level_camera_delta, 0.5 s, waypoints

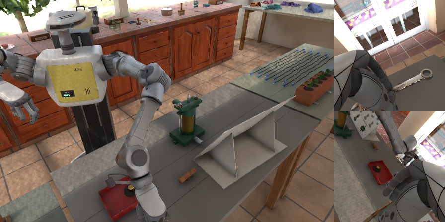R -510 462 644, 0 100 0, 94 0 -35, 30, tips 15 27 135, 25 74 136, 7 74 135, -11 44 71. L -78 694 354, -13 98 -15, -67 3 74, 0, tips 18 -40 122, 19 -62 124, 7 -48 68, -11 -47 61. Base. Camera 765, -2 57 82, 100 3 0

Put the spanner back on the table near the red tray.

R500500500t500500500r500500500 L523564467500487498501t498493497i501507496m500500500r500500500 B500500500
